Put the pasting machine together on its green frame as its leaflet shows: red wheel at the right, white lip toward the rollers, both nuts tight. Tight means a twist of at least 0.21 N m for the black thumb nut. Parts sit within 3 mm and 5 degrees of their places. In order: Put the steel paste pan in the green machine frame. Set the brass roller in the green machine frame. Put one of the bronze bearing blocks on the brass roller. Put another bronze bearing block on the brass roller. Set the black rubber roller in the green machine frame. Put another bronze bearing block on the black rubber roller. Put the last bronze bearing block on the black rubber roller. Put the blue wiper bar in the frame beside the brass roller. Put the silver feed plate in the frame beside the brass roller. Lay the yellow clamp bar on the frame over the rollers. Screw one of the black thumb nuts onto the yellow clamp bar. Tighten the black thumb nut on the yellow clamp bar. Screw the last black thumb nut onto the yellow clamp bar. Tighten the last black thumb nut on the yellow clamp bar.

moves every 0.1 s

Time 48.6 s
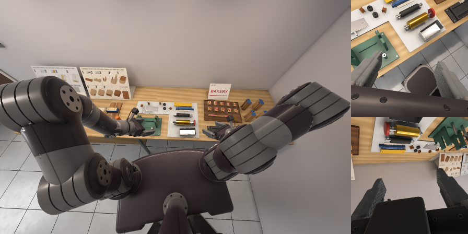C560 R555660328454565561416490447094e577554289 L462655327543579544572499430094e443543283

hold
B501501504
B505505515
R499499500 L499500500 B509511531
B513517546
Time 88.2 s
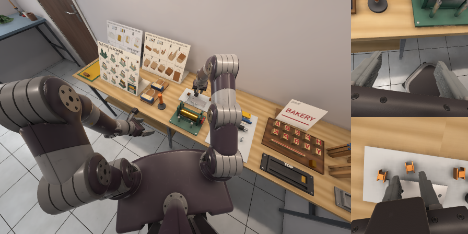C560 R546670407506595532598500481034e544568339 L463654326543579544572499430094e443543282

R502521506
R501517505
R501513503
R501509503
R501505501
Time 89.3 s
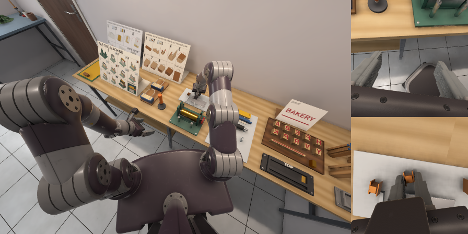C560 R547680410506595532598500481020e544576343 L463654326543579544572499430094e443543282

R500499499
hold
R500498499
R499490498
R497479496500501500500
R492468490500503500500
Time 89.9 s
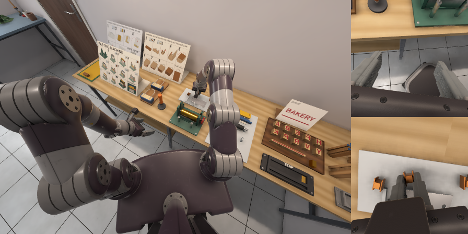C560 R546675409506595532598501480017e544573342 L463654326543579544572499430094e443543282

R486462482500505499500
R481461476500506499500
R477462472499506500500
R475465470499507500500
R474466469499507500500
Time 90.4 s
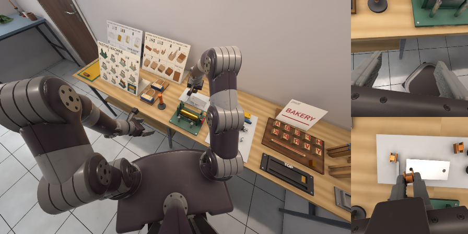C560 R535656396510594531595500470017e538556329 L463654326543579544572499430094e443543282

R473468467499507500500
R472471466499507500500
R471474465499507500500
R470476464500507500500
R470481463500507500500
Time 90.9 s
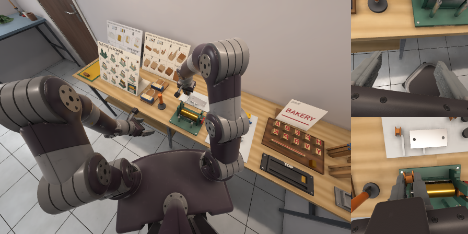C560 R522643381513594530591500459017e531543313 L463654327543579544572499430094e444543282

R471488463499506500500
R475499468499505500500
R481510476499504500500
R488517485500503501500
R495519493500502501500
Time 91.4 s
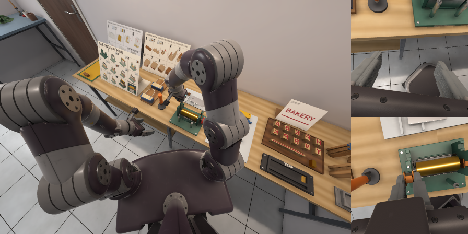C560 R510645367516594529587500451017e525541307 L463654327543579544572499430094e444543282

R499512497
hold
hold
hold
hold
hold
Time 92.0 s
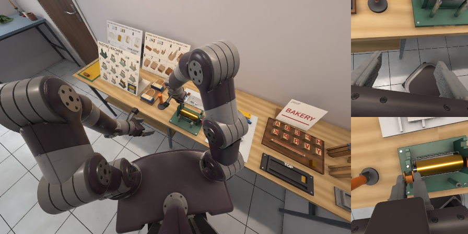C560 R510647366516595529587500451017e524542309 L463654327543579544572499430094e444543282

R500505500
R501510500
R501512499
R500511499
R500511499
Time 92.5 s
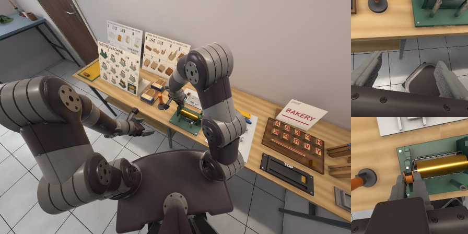C560 R510653367516595528587500451017e522545311 L463654327543579544572499430094e444543282

R501511499
R501512499
R501512499
R500512499
R501513499
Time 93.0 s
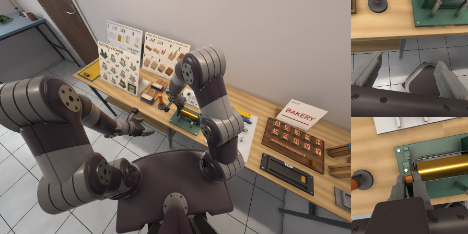C560 R510660367516595528587500451017e520548315 L463654327543579544572499430094e444543282

R501513499
R501513499
R500511499
R500510499
hold
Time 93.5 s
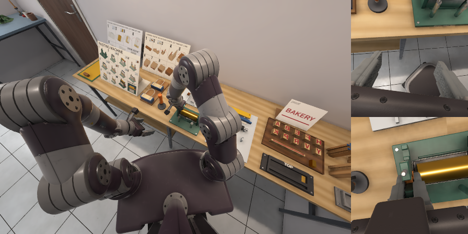C560 R510666366516595528587500451017e518552318 L463654327543579544572499430094e444543282

hold
hold
hold
R500500499501500500510
R500500499501500500505
hold
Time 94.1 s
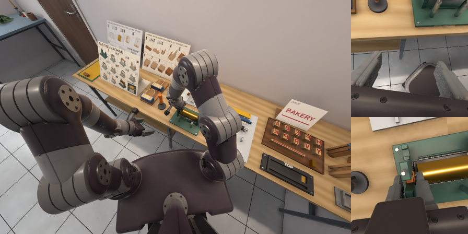C560 R510666366516594529587500451022e518553318 L463654327543579544572499430094e444543282

R501499499
R500493498
R498484495
R497472491500501501500
R496461489500502502500
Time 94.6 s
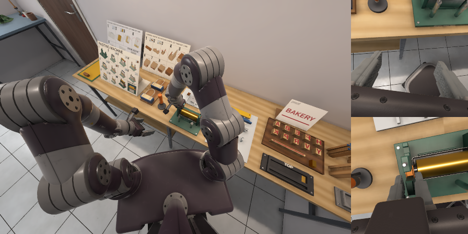C560 R509660365516594529587501450022e519549314 L463654326543579544572499430094e444543282

R503459487500505503500
R515465487500509505500
R530473487500514508500
R543481485499518511500
R550489484498520512500
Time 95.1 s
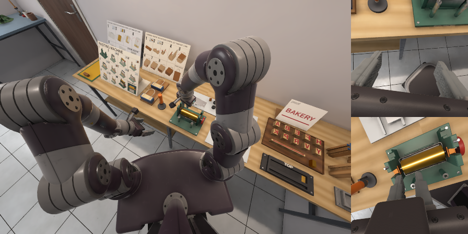C560 R519644358509596527575511435022e532537301 L463654327543579544572499430094e444543282

R552495485496521513500
R553499486495523513500
R553502486495524512500
R553505486496524512500
R553507486497524512500
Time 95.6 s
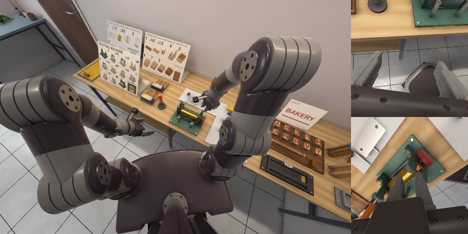C560 R549644350494598519535520409022e547534297 L463654327543579544572499430094e443543282

R554508487498525512500
R553510487500525511500
R552512488502524511500
R552513488503524511500
R552515488502523511500
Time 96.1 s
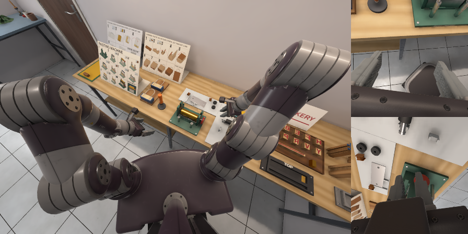C560 R576650345481595526489525404022e563537298 L462654327543579544572499430094e443543282

R552517489502522511500
R550520490501521510500
R547522490500519510500
R539523492499515509500
R526522495498511506500
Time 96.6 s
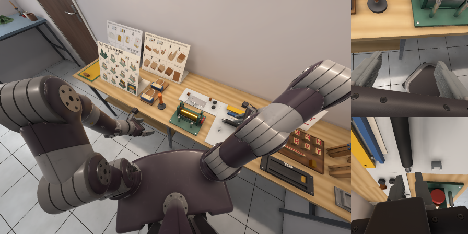C560 R599661340472590534455519413022e585548300 L462654327543579544572499430094e443543282

R514516498498507503500
R505508500
hold
R499499499
hold
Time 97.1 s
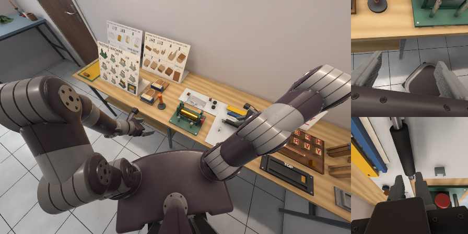C560 R601664340472590534451517414022e590552301 L462654327543579544572499430094e443543282

hold
R501508501500500500524
R503516502
R502521504
R500520505
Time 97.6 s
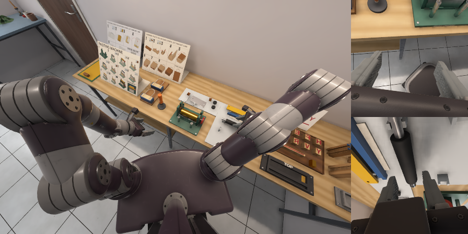C560 R602670341472590534451517414046e593557304 L462654327543579544572499430094e443543282

R496520506
R494519506e508513513 Le500500499
R494516506
R496512504
R497506502
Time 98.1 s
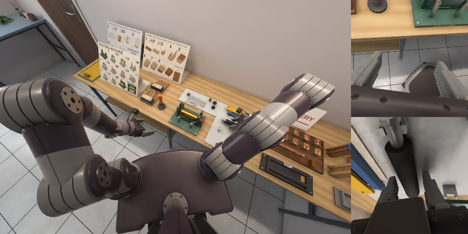C560 R600681344472590533452517414046e596565309 L462655327543579544572499430094e443544282

hold
hold
R499499499
R499499499500501500460
R500499499500501500460
